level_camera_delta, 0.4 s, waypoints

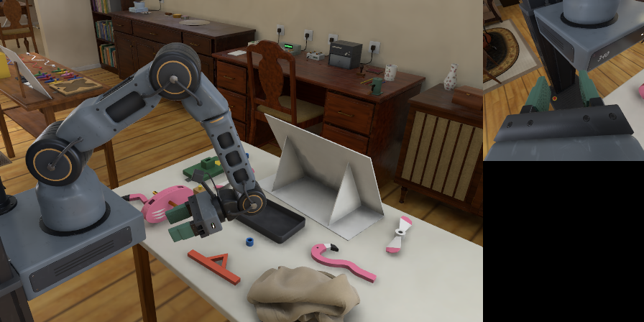R -152 583 766, -93 28 -23, -27 -11 96, 50. Base. Camera 1556, 0 47 88, 100 -1 0

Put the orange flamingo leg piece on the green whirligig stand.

R499523515508449494500
